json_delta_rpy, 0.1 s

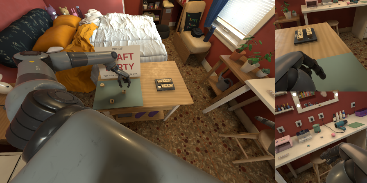R 420 -409 1080, 76 -4 -65, -10 -99 -6, 96, tips 17 -13 122, 29 106 123, 6 107 125, -18 107 121. L 443 318 865, -45 -23 -86, -60 79 11, 21, tips 17 -21 123, 26 -72 125, 6 -44 75, -13 -40 67. Base. Head 27 58. Camera 112 32 1448, 48 25 -84, 46 -89 0

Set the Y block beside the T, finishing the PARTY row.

{"left": {"position": {"x": -1.0, "y": 0.9, "z": -1.5}, "rotation": {"roll": -0.5, "pitch": 0.0, "yaw": -0.3}, "grip": 0.21}}
